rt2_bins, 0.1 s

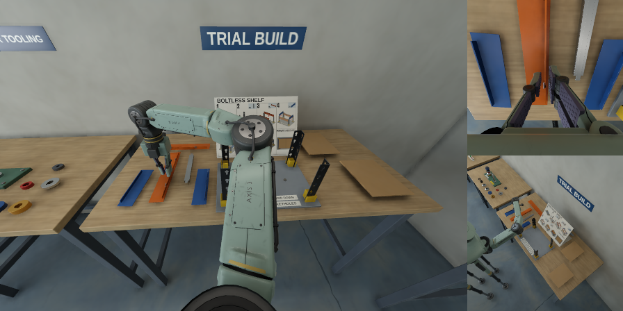R 734 241 65, 0 0 -100, -1 -100 0, 14. Base. Head -4 38. Camera 242 -6 507, 79 -6 -61, -7 -100 0

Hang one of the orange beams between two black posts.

0 128 128 120 128 126 128 225 128 128 128 128 128
